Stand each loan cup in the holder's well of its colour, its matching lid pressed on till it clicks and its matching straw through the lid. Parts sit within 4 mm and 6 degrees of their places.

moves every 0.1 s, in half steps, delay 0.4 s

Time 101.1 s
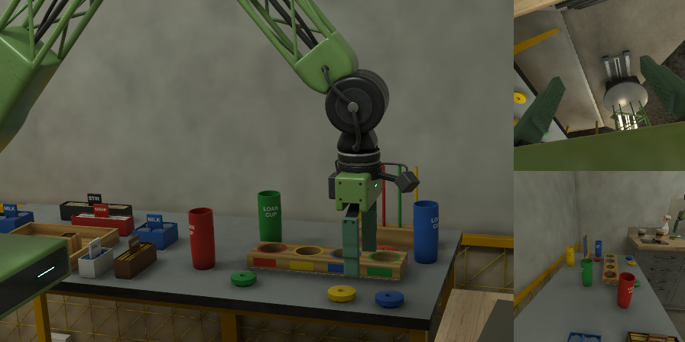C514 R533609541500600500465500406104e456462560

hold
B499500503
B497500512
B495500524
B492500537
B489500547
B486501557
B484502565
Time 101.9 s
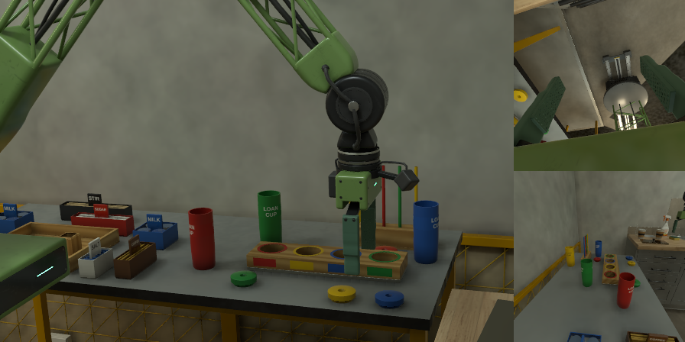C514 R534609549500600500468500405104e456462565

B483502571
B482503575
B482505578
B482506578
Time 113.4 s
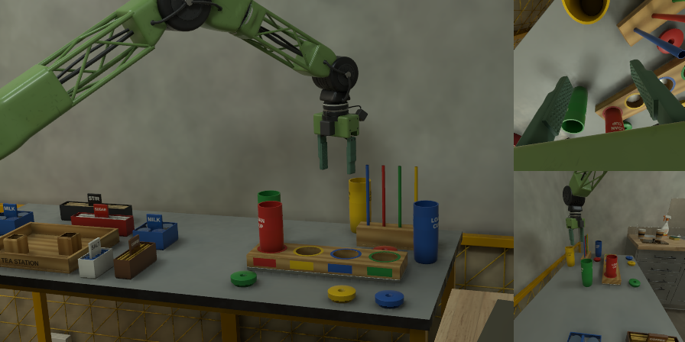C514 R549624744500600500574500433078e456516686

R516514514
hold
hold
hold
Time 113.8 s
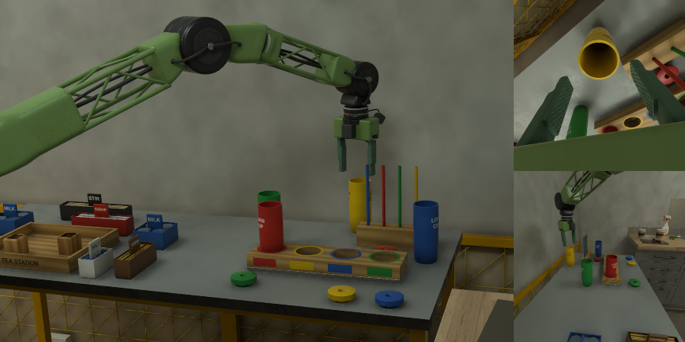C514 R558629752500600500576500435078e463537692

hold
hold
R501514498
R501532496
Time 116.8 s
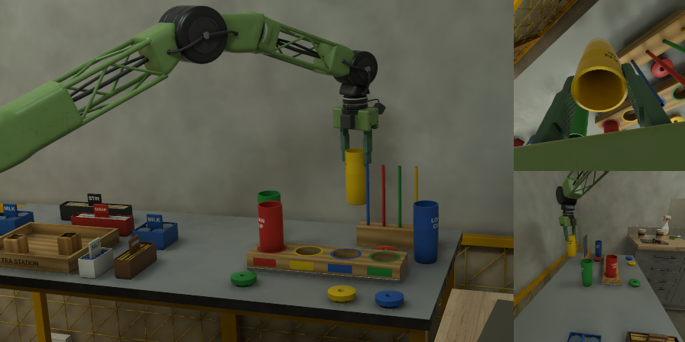C514 R553616744501600501571500430056e458519686

R445508413500514500500
R445510413498514499500
R443510413497514501500
R445516413499514502500
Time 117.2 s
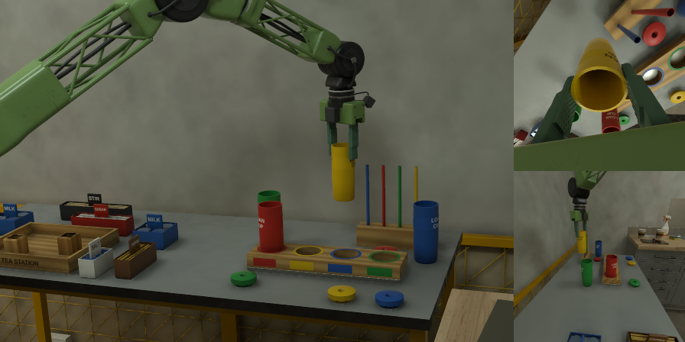C514 R543614727500600501564500424056e451499675

R447520414500514500500
R451530420500510500500
R457542431499508502500
R471546453
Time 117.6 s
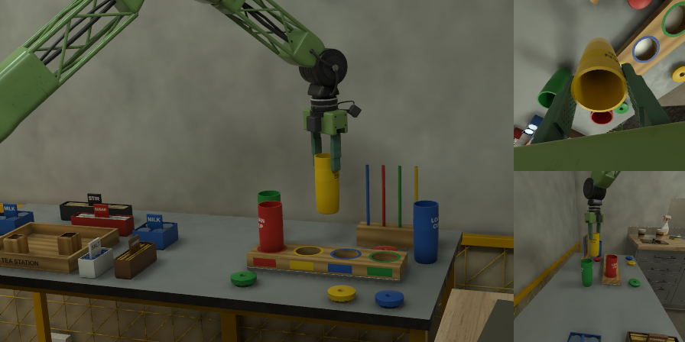C514 R531617709500600500556500417056e445486665

R486540475
R495524492
R499508497
hold
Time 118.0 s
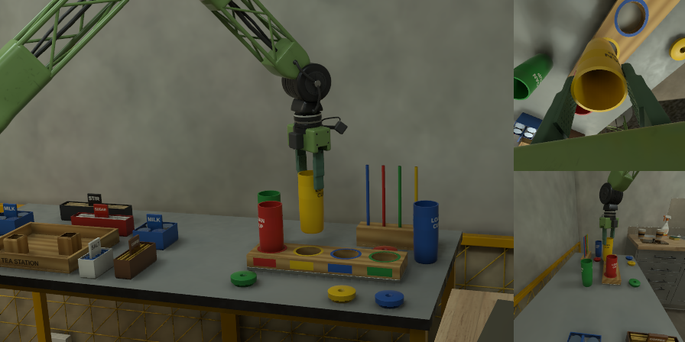C514 R521624692500600500550500413056e445482658

hold
R501508503
R501516503
R501522503
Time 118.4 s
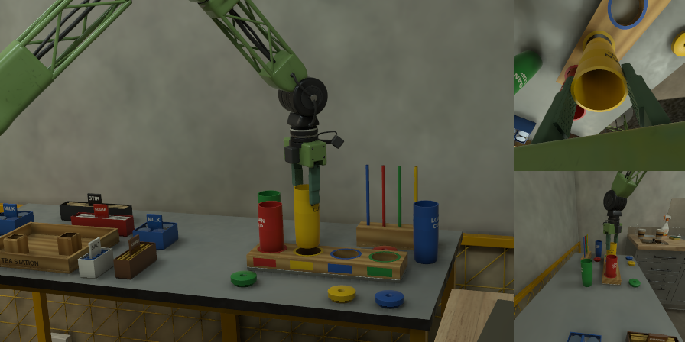C514 R520628690500600500550500413056e446483658

R500526500
R500528500
R500528500
R500524500
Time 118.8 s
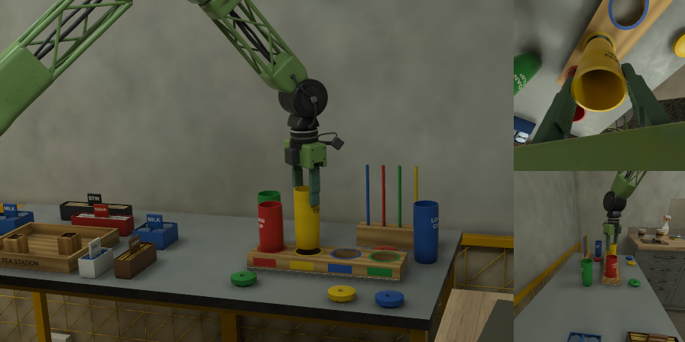C514 R520631691500600500550500413056e447485659

R500522500
R500518500
R500512500
hold
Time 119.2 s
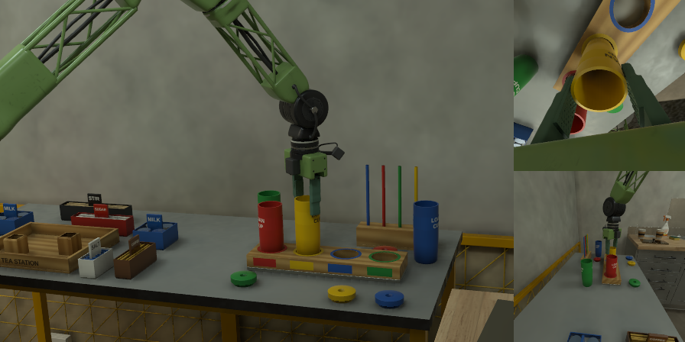C514 R520637691500600500550500413056e449488660

hold
R500502500500500500514
hold
hold
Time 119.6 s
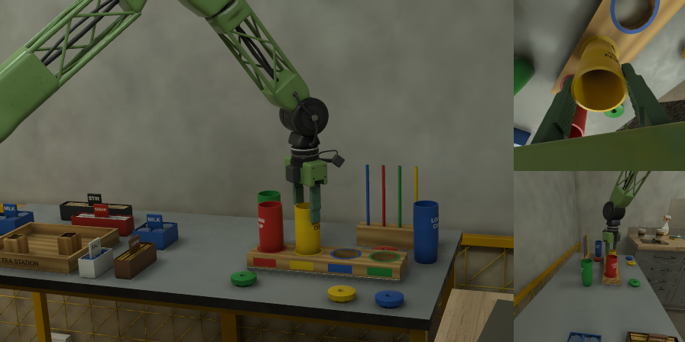C514 R520640691500600500550500413056e451490660

hold
R500498500
hold
hold
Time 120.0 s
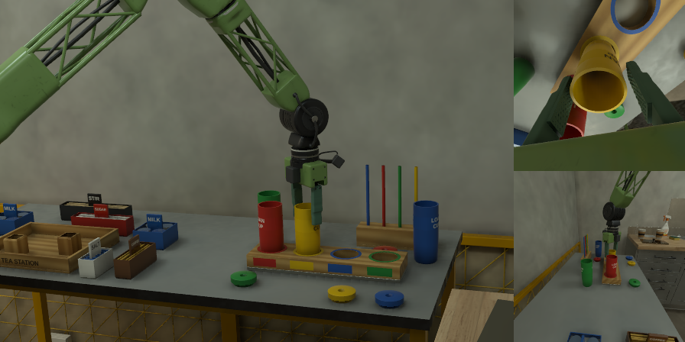C514 R520640691500600500550500413071e451490660

hold
R500480500
R500456500
R504428500
R517418500500498500508
R547430500500492500500
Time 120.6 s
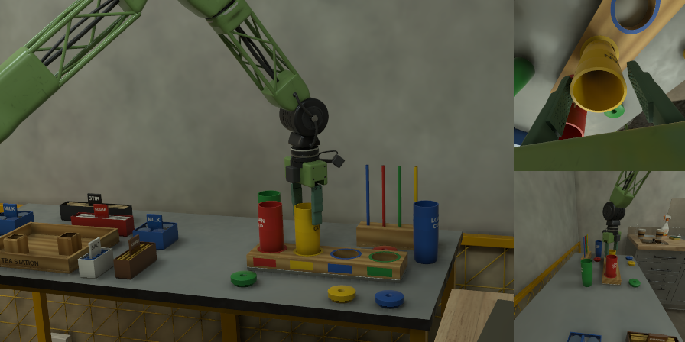C514 R520637691500600500550500413071e450489660

R578454501500484500500
R597480502500478500500
R602494502500474500500
R604504502500474500500
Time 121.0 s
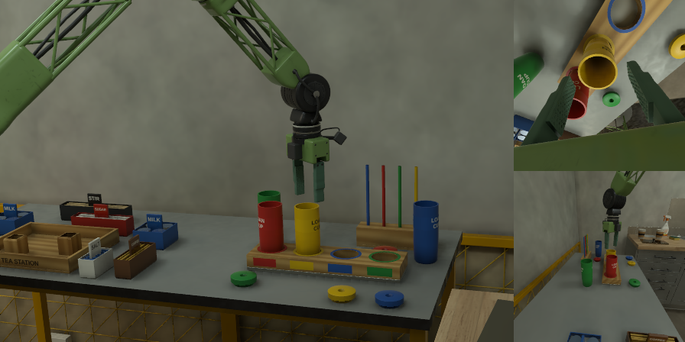C514 R525623691500600500552500415070e446483657

R604514502500476500500
R602516502501476498500
R602514502501474498500
R604516502501474498500
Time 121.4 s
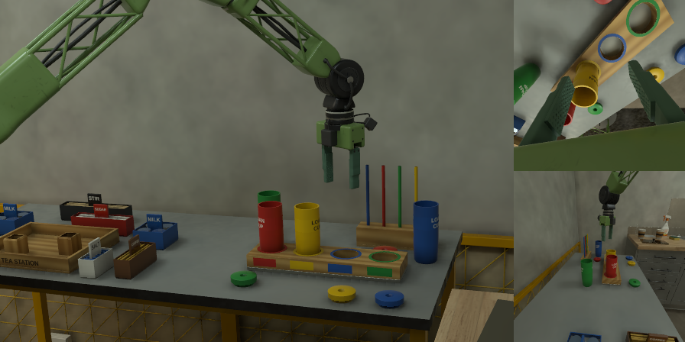C514 R546620692499600500566500425078e456494656

R604518502501476498500
R599522503499478497500
R590526504498482499500
R568530502
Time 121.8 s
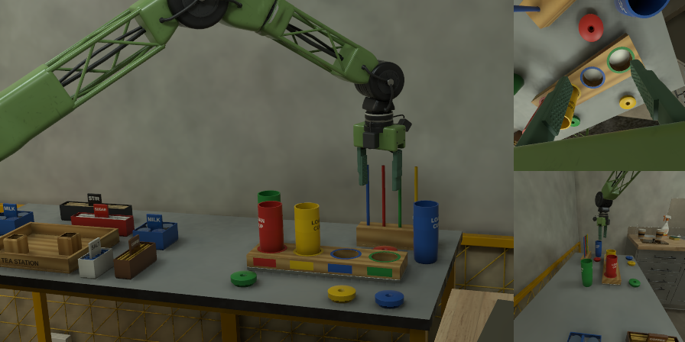C514 R568623692499600500579501439078e469513657

R545530500501498498500
R521514501
hold
R500500500
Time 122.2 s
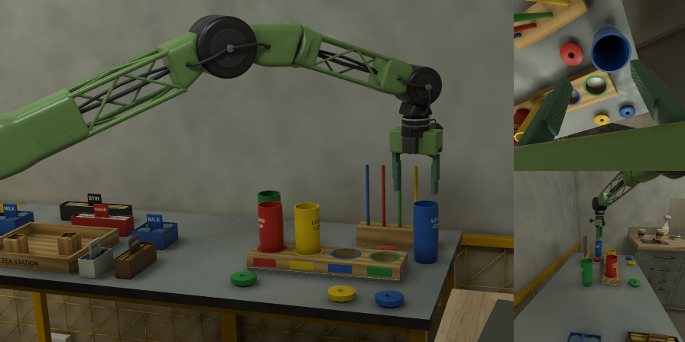C514 R587628693499600499586501449079e480539657

hold
R500504500
R500514500
R500528500
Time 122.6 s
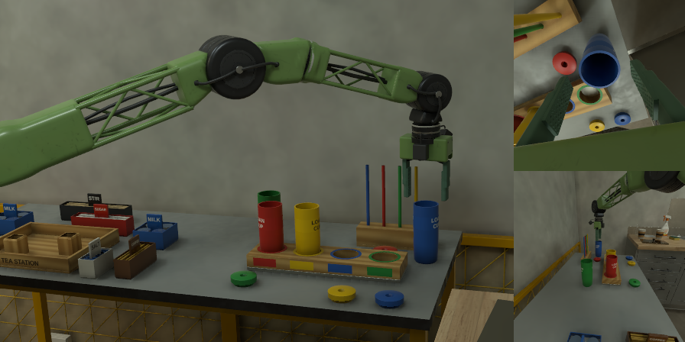C514 R589630693500600500586500449079e482543657

R501542498
R500548500
R500542500
R500530500
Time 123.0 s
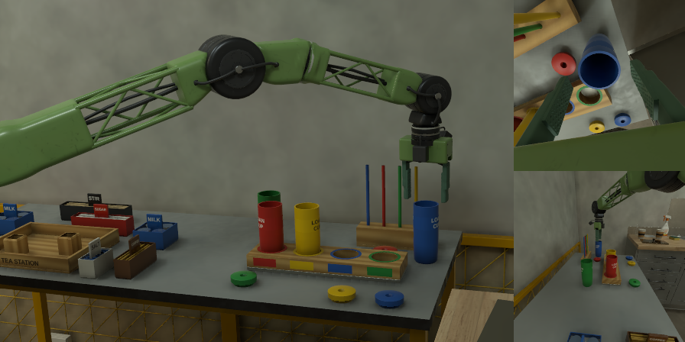C514 R589633693500600500586500449079e482544657

R500512500
R500502500
hold
R500500500500500500473
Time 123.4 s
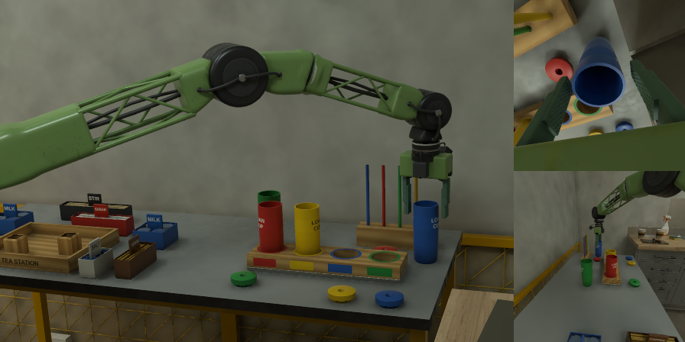C514 R589642693500600500586500449079e483548658

hold
hold
hold
hold
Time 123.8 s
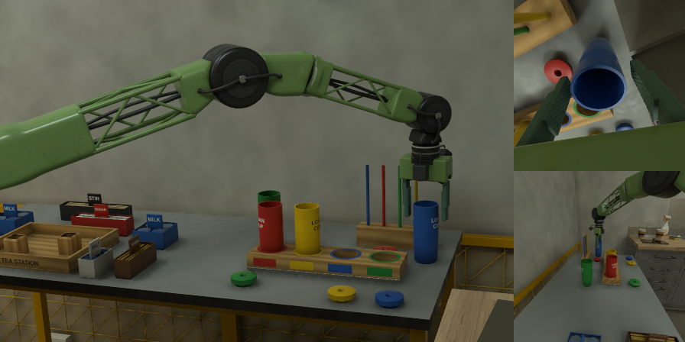C514 R589642693500600500586500449076e483548658

hold
hold
hold
R500478500
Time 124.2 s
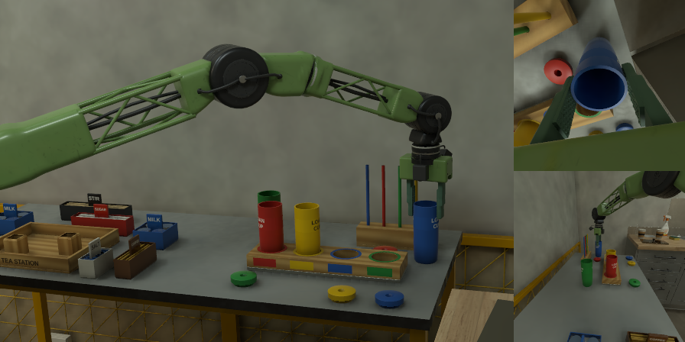C514 R589642693500600500586500449057e483548658

R498454499500498500500
R486430497500492500500
R472422494500486500500
R456432492500476500500
R444454490500468500500
R438474488499464502500
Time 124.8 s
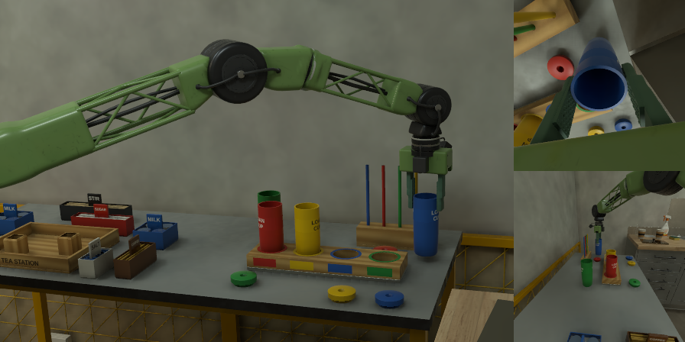C514 R588632692500600500588500453057e482542657

R437478487499464502500
R435484486500464500500
R434488488500464500500
R432492487499464502500
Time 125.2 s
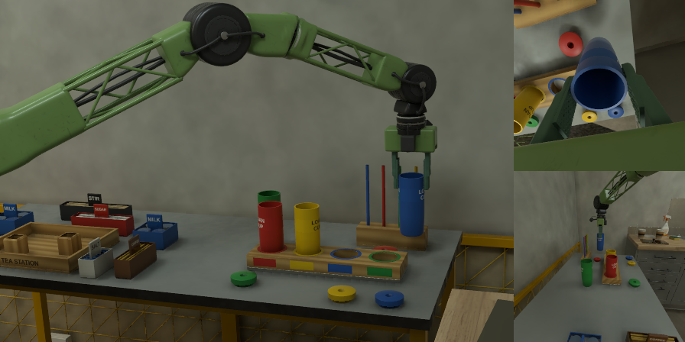C514 R576623690500600500597500475057e474522656

R432494487499464502500
R433498486499464502500
R433500486500464500500
R432514487500466500500
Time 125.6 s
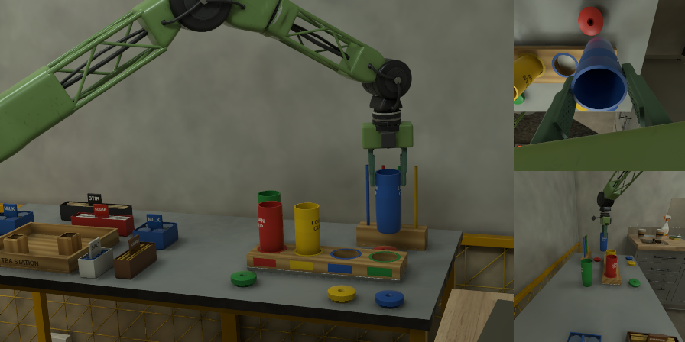C514 R561621687500600500600500502057e465506654

R434522488500470500500
R452534493499480502500
R470538493499492502500
R488526498
